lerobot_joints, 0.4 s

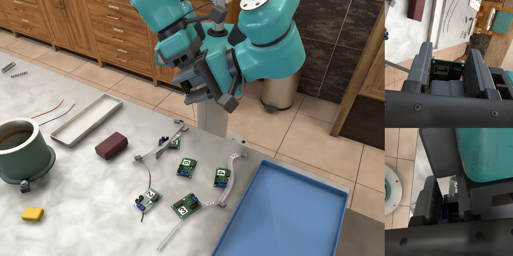R joints -24 38 88 12 39 -76, 664 23 1052, 18 53 -83, 98 -5 18, 21. L joints -11 46 73 48 58 160, 708 -1 1051, 6 -87 -48, -13 -49 86, 39. Camera 1184 95 1395, -72 -13 -68, -16 99 -1
{"right_j1.pos": -23.7, "right_j2.pos": 38.4, "right_j3.pos": 88.3, "right_j4.pos": 11.6, "right_j5.pos": 38.9, "right_j6.pos": -76.5, "right_grip.pos": 22, "left_j1.pos": -11.5, "left_j2.pos": 45.5, "left_j3.pos": 73.5, "left_j4.pos": 47.9, "left_j5.pos": 58.1, "left_j6.pos": 159.7, "left_grip.pos": 41}

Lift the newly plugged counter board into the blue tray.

{"right_j1.pos": -23.7, "right_j2.pos": 36.5, "right_j3.pos": 88.4, "right_j4.pos": 10.5, "right_j5.pos": 40.8, "right_j6.pos": -73.9, "right_grip.pos": 23, "left_j1.pos": -11.4, "left_j2.pos": 45.5, "left_j3.pos": 73.5, "left_j4.pos": 47.9, "left_j5.pos": 58.0, "left_j6.pos": 159.6, "left_grip.pos": 28}
